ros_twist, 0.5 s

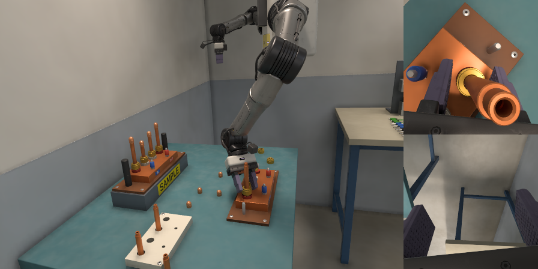R 308 -399 428, 0 0 -100, 0 -100 0, 94. L 235 528 74, -18 62 -77, 96 28 0, 41. Base. Camera 291 1345 519, 9 -95 -30, -99 -7 -8

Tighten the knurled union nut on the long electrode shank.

right_twist: {linear: {x: 0.000, y: 0.000, z: 0.000}, angular: {x: 0.00, y: 0.00, z: 0.00}}
right_gripper: {position: 0.094}
left_twist: {linear: {x: 0.002, y: 0.001, z: 0.001}, angular: {x: 0.00, y: 0.00, z: 1.97}}
left_gripper: {position: 0.021}
cmd_vel: {linear: {x: 0.000, y: 0.000}, angular: {z: 0.000}}
